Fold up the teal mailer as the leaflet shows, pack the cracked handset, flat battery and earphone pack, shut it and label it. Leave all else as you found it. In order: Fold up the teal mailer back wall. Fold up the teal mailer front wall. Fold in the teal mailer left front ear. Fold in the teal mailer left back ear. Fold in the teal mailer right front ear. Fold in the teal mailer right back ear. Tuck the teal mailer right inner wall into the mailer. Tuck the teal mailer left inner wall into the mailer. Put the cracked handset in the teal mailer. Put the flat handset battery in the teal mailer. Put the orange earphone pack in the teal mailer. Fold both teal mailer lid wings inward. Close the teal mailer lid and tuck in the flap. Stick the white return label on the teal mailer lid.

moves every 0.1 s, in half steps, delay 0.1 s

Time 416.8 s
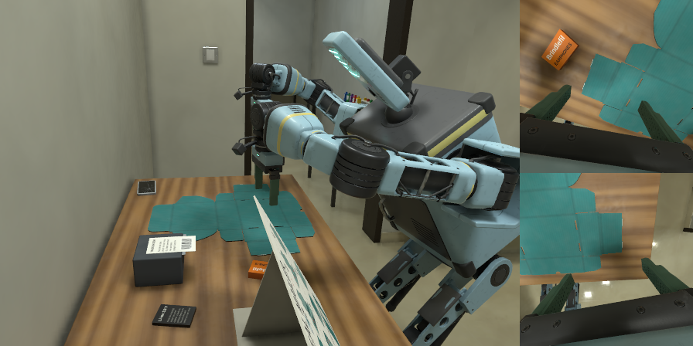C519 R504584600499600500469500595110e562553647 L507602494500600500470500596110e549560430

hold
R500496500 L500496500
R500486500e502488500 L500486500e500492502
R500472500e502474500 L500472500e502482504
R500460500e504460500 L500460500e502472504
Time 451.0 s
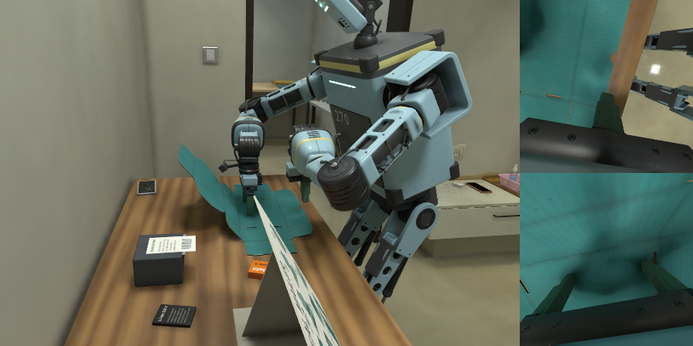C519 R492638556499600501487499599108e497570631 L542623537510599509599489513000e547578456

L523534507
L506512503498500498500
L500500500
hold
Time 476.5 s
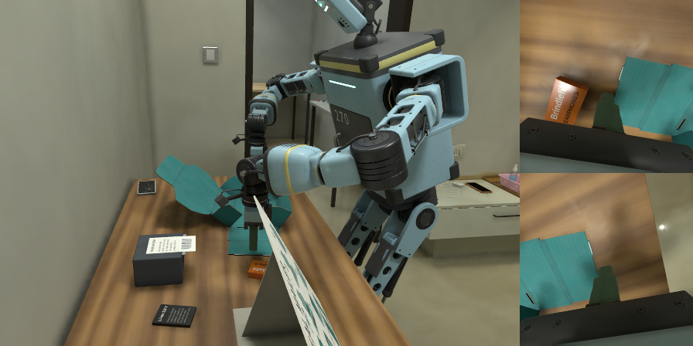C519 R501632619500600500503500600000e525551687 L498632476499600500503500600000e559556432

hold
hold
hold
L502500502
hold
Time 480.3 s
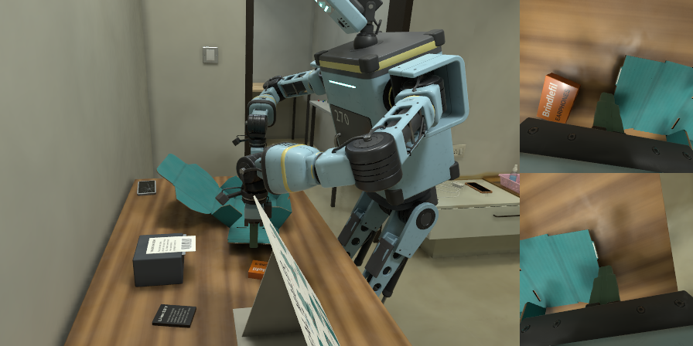C519 R501630614500600501502499600000e521553684 L499631480500600499502501600000e557557434

R500434454e471492476 L500434548
R499434446e461492467 L499432557
R498438438 L502440562
R499446434 L501446568
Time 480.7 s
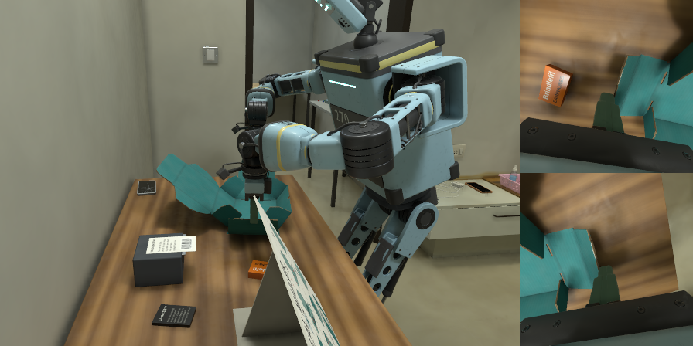C519 R501615603500600500502500600000e513550676 L499615491500600499502501600000e551551436

R500464427 L502464572
R500484425 L500484575
R500502423 L500504577
R500512423 L500514575e464508547
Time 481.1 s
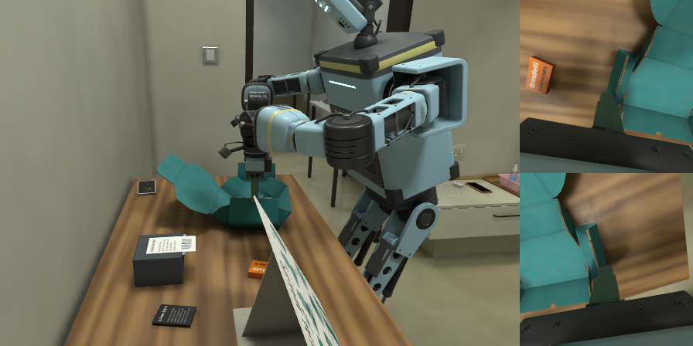C519 R501608590500600500502500600000e505552666 L499609505500600499502501600000e544550442

R500520425 L502520572e466510549
R499520434 L501520566e470514546
R501514460 L502516542
R501504494500500500510 L501506506500500500510
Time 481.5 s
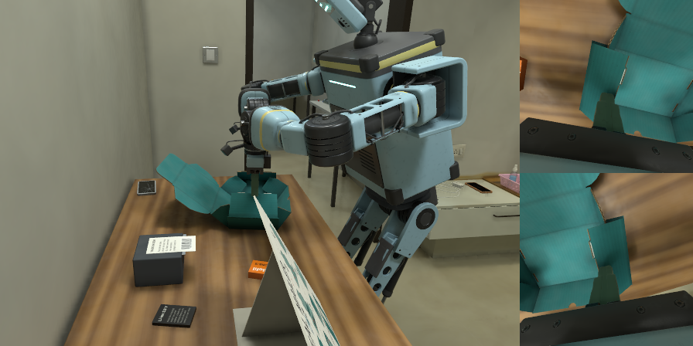C519 R500612574500600500502500600000e497556650 L499612520500600499502501600000e537552453

R500498546500500500509 L500498452500500500509
R500494591500500500516e539476594 L498494407502500500518
R501496611e553468612 L497496387
R501504613500500500521 L499502387500500500520
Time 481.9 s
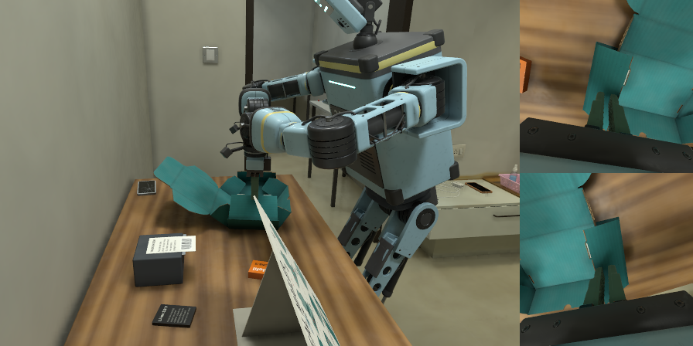C519 R500611582500600500502500600015e501555658 L499612512501600500502500600016e541552447

R501516613 L499516389
R500520605500500500504 L498514395498504500522
R499516569501500504500 L498482428498520500500e536476465
R498508533501500506500 L500446468500538500520
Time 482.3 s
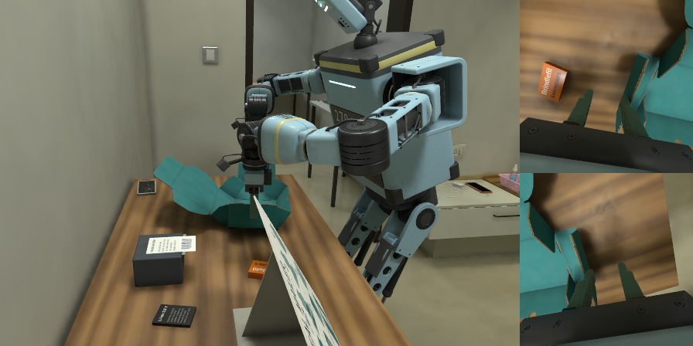C519 R501614606500600500502500600039e516549680 L499614489501600500503500600050e553551434

R496506515501500508500 L498440502500554500500
R496508513501500508504 L499458524500566500513
R496506513501500508500 L500472542500576500500
R496504513501500508503 L499482553500584498512
